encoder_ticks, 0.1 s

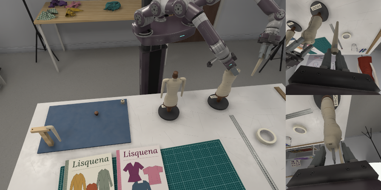R joints -22 53 8 65 -124 -39 88, 588 155 291, 19 64 -74, -96 28 -1, 52. L joints 26 48 -5 78 -133 -54 83, 615 314 359, 46 -44 -77, 69 73 0, 18. Torso joints 873. Base. Camera 1146 -667 975, -62 28 -73, 40 92 1
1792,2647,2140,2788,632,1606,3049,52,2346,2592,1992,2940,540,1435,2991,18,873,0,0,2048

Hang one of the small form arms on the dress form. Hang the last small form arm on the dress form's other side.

1798,2633,2144,2801,635,1604,3041,52,2346,2590,1993,2941,540,1436,2991,8,873,0,0,2048
